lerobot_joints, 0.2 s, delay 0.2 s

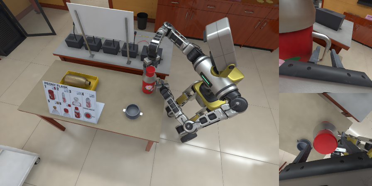R joints 123 68 -107 117 107 -97 126, 368 -290 294, 0 0 -100, -98 -21 0, 100. L joints 51 1 -91 87 -93 21 -38, 273 -273 112, -17 -92 -34, -98 19 0, 36. Torso joints 365. Base. Camera 724 345 1089, -21 -49 -85, -93 36 2
{"right_j1.pos": 122.8, "right_j2.pos": 67.5, "right_j3.pos": -107.2, "right_j4.pos": 116.7, "right_j5.pos": 106.7, "right_j6.pos": -96.6, "right_j7.pos": 125.9, "right_grip.pos": 91, "left_j1.pos": 51.4, "left_j2.pos": 0.6, "left_j3.pos": -91.1, "left_j4.pos": 86.9, "left_j5.pos": -92.8, "left_j6.pos": 21.0, "left_j7.pos": -38.5, "left_grip.pos": 32, "t1.pos": 364.7, "forward.pos": 0.0, "left.pos": 0.0, "turn_left.pos": 0.0}

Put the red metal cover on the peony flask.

{"right_j1.pos": 128.2, "right_j2.pos": 67.8, "right_j3.pos": -102.3, "right_j4.pos": 117.9, "right_j5.pos": 113.7, "right_j6.pos": -104.0, "right_j7.pos": 129.2, "right_grip.pos": 91, "left_j1.pos": 53.7, "left_j2.pos": 11.6, "left_j3.pos": -89.4, "left_j4.pos": 98.5, "left_j5.pos": -91.7, "left_j6.pos": 23.0, "left_j7.pos": -37.2, "left_grip.pos": 32, "t1.pos": 364.6, "forward.pos": 0.0, "left.pos": 0.0, "turn_left.pos": 0.0}
